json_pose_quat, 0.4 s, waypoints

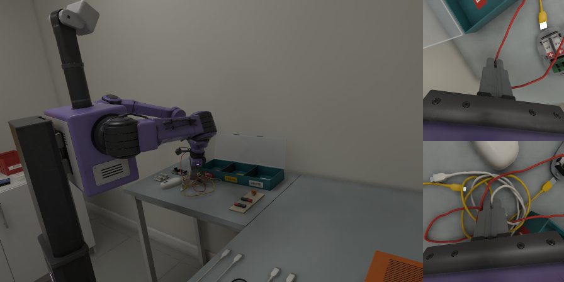R 513 111 36, -7 35 -93, 53 81 27, 3. L 651 263 119, 26 -22 -94, -81 49 -34, 2. Base. Camera -226 -1012 573, 59 76 -26, 76 -64 -12
{"right": {"position": [0.513, 0.111, 0.036], "rotation": [0.080, -0.264, -0.947, -0.163], "gripper": 0.003}, "left": {"position": [0.651, 0.263, 0.119], "rotation": [0.060, -0.479, 0.861, -0.162], "gripper": 0.002}, "base": [0.000, 0.000, 0.000]}

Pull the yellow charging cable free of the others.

{"right": {"position": [0.503, 0.101, 0.034], "rotation": [0.081, -0.263, -0.948, -0.162], "gripper": 0.000}, "left": {"rotation": [0.058, -0.477, 0.862, -0.164], "gripper": 0.000}}
